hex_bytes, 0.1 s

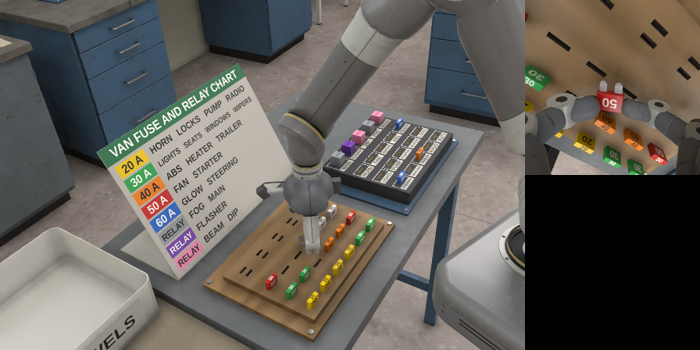R 32 771 832, 0 100 0, -1 0 100, 22, tips 0 -26 158, 30 107 170, 0 20 160, -30 107 170. Camera 799, -5 58 81, 100 9 0

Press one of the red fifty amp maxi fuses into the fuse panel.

7F78037B8800800800F47800800800800800800800800800800800800
